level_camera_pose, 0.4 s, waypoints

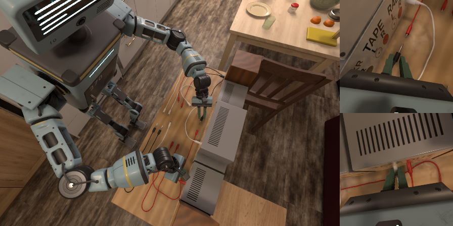R 51 799 58, 45 87 -21, -42 0 -91, 10. L 171 825 379, 7 78 -62, -96 21 17, 18. Base. Camera 844, -2 90 44, 100 2 0
R513700265545587479458500409010 L543706345507578438404521517018 B500500500

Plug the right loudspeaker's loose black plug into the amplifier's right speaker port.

R513699265545587479458500409000 L538708347483586452408503538018
